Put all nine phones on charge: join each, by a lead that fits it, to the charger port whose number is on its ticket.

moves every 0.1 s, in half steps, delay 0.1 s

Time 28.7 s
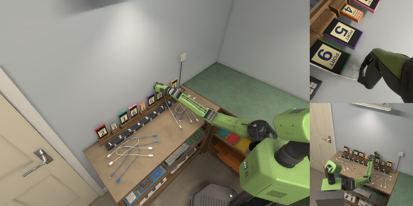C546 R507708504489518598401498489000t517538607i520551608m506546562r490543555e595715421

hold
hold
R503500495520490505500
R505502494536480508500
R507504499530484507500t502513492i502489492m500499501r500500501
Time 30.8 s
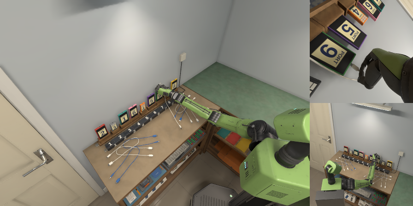C546 R508710504473493596404492473000t517538607i520551608m506545563r490543556e603720422

R493510501t503518489i503484488
R495514502t504520487i504483486
R497516501t504522485i504481485
Rt505523484i505480483
hold
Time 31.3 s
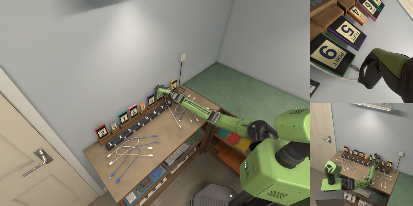C546 R507710503473493596404492472000t516538607i519551608m506545563r490543556e602720421

hold
hold
hold
R497506503
R497496503500500500500
R497492503
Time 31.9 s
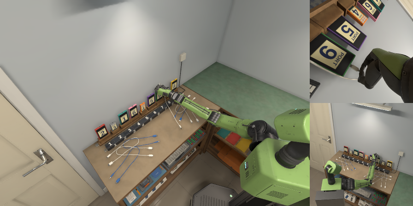C546 R507710503473493596404492473000t516538608i519551608m506545563r490543556e602720421

R499490502500500500500
R500490500t504519487i504483487m500501499r500500499
Rt503515490i503486490
R500498500500500500500t502512493i502489493
hold
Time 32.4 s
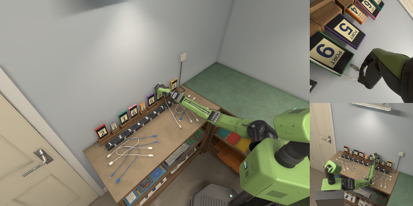C546 R507708503473493596404492473000t516538607i519551608m506546562r490543555e602719421

hold
hold
hold
hold
R505498498500496504500
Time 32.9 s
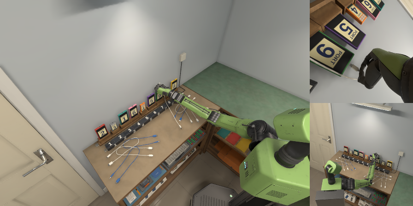C546 R507708503473493596404492473000t516538608i520551609m506546562r490543555e602719421

R511496496500494509500
R513496495500494509500
R511498494500494504500
hold
hold
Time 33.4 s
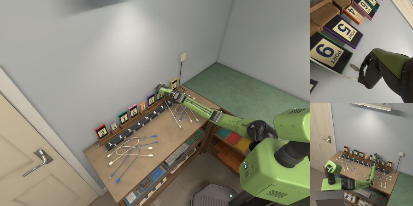C546 R510708502470492595406487469000t516538608i520551609m506546562r490543555e606720422

R500498500
R500500500500500500500
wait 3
R501494498
R501482498e502484501
R500464500e500466500
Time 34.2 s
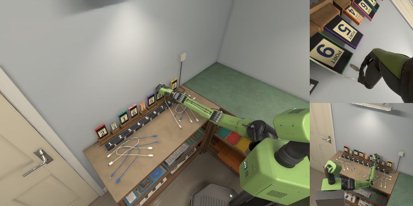C546 R510708502470492595406487469000t516538608i520551609m506546562r490543555e607720422

R500450500e500454500
R500446500e499452502
R500448500e500452500
R500450500e500452500
R500454500e500454500
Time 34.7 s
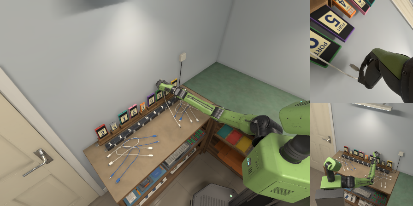C546 R510695502470492595406487469000t516538608i520551609m506546562r490543555e607707423

R500466500e499458497
hold
hold
hold
hold
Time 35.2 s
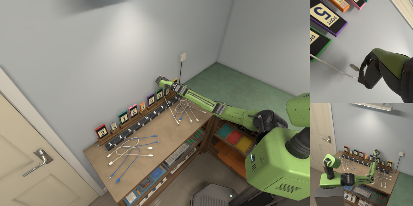C546 R510690502470492595406487469000t516538608i520551609m506546562r490543555e607701422

hold
hold
hold
hold
hold
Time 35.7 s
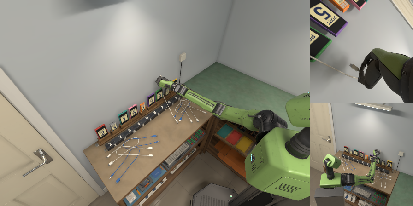C546 R510689502470492595406487469000t516538608i520551609m506546562r490543555e607701422

hold
hold
hold
hold
R522502506498496504500
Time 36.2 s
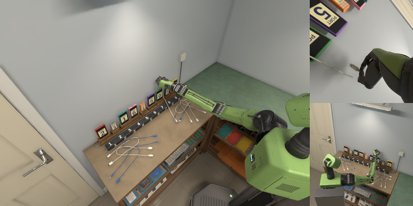C546 R510689502470492595406487469000t516538608i520551609m506546562r490543555e607701422

R547506513497490507500
R578512522497484507500
R594514525493480506500
R602514527491478500500t502513492i502488491m500499501r500500501
R602514527488476492500t503515490i503486489
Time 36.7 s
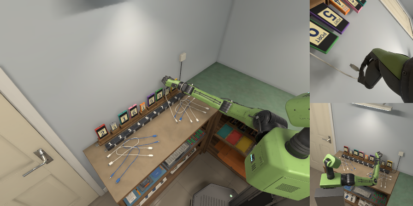C546 R523692506461493592410482460000t516538608i520551609m506546562r490543555e622699428

R602516527486478483500t503517489i503484488
R601514529485480475500t504519487i504483486
R601514529482482468500t504521485i504481484
R597512529481484460500t505523483i505480482
R575510523484490464500i505480483
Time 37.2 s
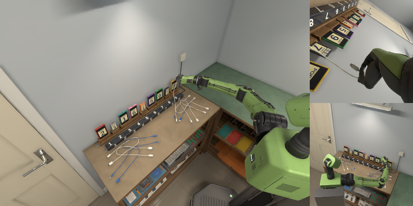C546 R551697514444516581417492444000t516538608i519551608m506545563r490543556e648670439

R550506516487496472500
R523504508492500483500
R507500503
Rt504519487i504483486m500501499r500500499
Rt503515491i503487490
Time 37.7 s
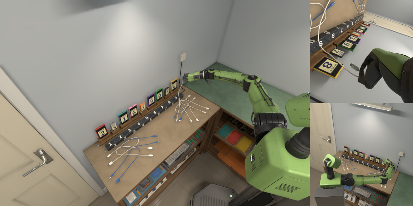C546 R560699517445531577419501442000t516538608i519551608m506545563r490543556e649660440

Rt503512493i503489492
hold
hold
hold
hold
hold
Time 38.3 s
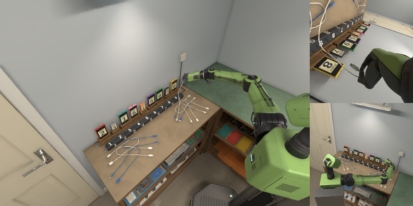C546 R560699517445531578418501442000t516538608i519550608m506546562r490543555e649660440

B504500500
B515500500
B526500498
B528500492
B519499489
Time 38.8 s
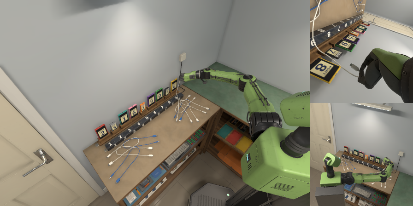C546 R550699517444531577420501440000t516538608i519550608m506546562r490543555e641660442

B507499497
B500499517
R510492493 B498499542
R492498494 B499499559
R482504495 B500499563
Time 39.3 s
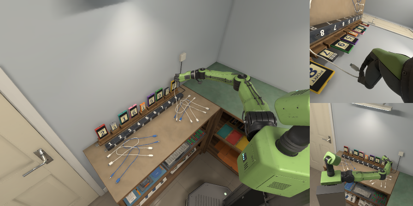C546 R532698511438531572424501434000t516538608i519550608m506546562r490543555e627660444

B501499555
R504498500 B500499539
B499499519
R505498504
R502500504
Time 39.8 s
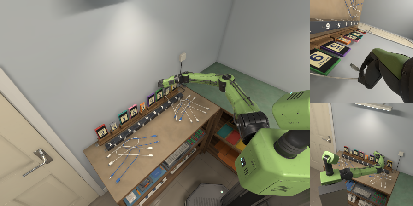C546 R508699498430531564432501426000t516538608i519550608m506546562r490543555e612660443

R500500503
hold
hold
R496504505506508505500
R490512513513516510500
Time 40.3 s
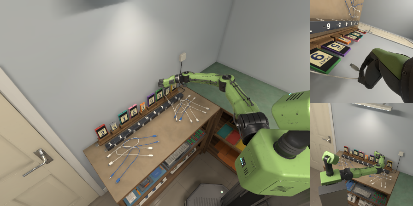C546 R509699499430531565432501426000t516538608i519550608m506546562r490543555e612660443

R487526518518524513500t503513492i503488492m500499501r500500501
R486536519516526515500t503512493i503489493
R487540510512520514500t503513492i503488492
R491536506508512509500t503515490i503486490
R494522501505504506500t503515491i503487491
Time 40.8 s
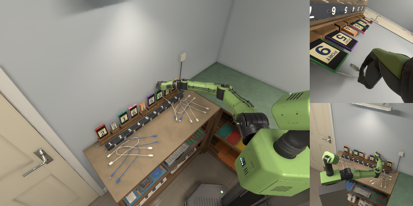C546 R506706504441515579420501440000t516538608i519550608m506545563r490543556e611676440

Rt503512492i503489492
hold
hold
hold
R502502501504498501500
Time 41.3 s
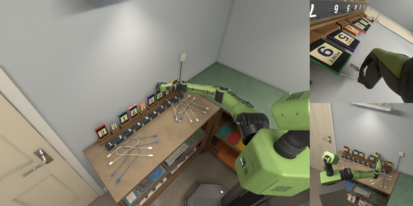C546 R505708504441513580419501441000t516538607i519550608m506545563r490543556e610681438

R503506502507498500500
R503510502506498502500
R502510501
R500510500
R500508500
